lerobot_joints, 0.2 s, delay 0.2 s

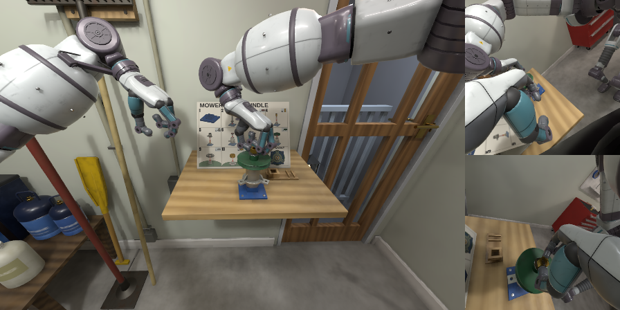R joints 160 18 -119 87 -53 115 6, 703 -91 155, 0 -1 -100, -63 -77 1, 8, tips 24 37 133, 26 76 135, 9 56 78. L joints 119 44 -50 91 118 -103 -48, 696 188 219, 1 0 -100, 28 96 0, 24, tips 24 -28 133, 25 -89 135, 9 -54 93. Torso joints 283. Camera 268 -3 380, 88 -4 -47, -5 -100 0
{"right_j1.pos": 159.8, "right_j2.pos": 18.1, "right_j3.pos": -119.1, "right_j4.pos": 86.6, "right_j5.pos": -52.7, "right_j6.pos": 114.6, "right_j7.pos": 5.9, "right_grip.pos": 7, "right_thumb_x.pos": 24.2, "right_thumb_y.pos": 37.2, "right_thumb_z.pos": 132.7, "right_index_x.pos": 26.5, "right_index_y.pos": 76.0, "right_index_z.pos": 134.7, "right_middle_x.pos": 8.7, "right_middle_y.pos": 55.5, "right_middle_z.pos": 78.5, "left_j1.pos": 119.2, "left_j2.pos": 43.5, "left_j3.pos": -50.1, "left_j4.pos": 91.5, "left_j5.pos": 117.5, "left_j6.pos": -103.0, "left_j7.pos": -47.7, "left_grip.pos": 20, "left_thumb_x.pos": 23.9, "left_thumb_y.pos": -27.6, "left_thumb_z.pos": 133.4, "left_index_x.pos": 24.9, "left_index_y.pos": -88.8, "left_index_z.pos": 134.9, "left_middle_x.pos": 8.7, "left_middle_y.pos": -54.3, "left_middle_z.pos": 92.6, "t1.pos": 282.9}

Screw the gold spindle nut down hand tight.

{"right_j1.pos": 159.1, "right_j2.pos": 18.7, "right_j3.pos": -123.1, "right_j4.pos": 79.0, "right_j5.pos": -34.5, "right_j6.pos": 110.8, "right_j7.pos": 31.9, "right_grip.pos": 0, "right_thumb_x.pos": 24.2, "right_thumb_y.pos": 38.3, "right_thumb_z.pos": 132.7, "right_index_x.pos": 26.5, "right_index_y.pos": 75.0, "right_index_z.pos": 134.7, "right_middle_x.pos": 8.7, "right_middle_y.pos": 55.6, "right_middle_z.pos": 78.5, "left_j1.pos": 119.2, "left_j2.pos": 43.6, "left_j3.pos": -50.1, "left_j4.pos": 91.5, "left_j5.pos": 117.6, "left_j6.pos": -102.9, "left_j7.pos": -47.7, "left_grip.pos": 20, "left_thumb_x.pos": 24.1, "left_thumb_y.pos": -27.3, "left_thumb_z.pos": 133.3, "left_index_x.pos": 24.5, "left_index_y.pos": -88.6, "left_index_z.pos": 134.9, "left_middle_x.pos": 8.7, "left_middle_y.pos": -54.6, "left_middle_z.pos": 92.3, "t1.pos": 283.0}
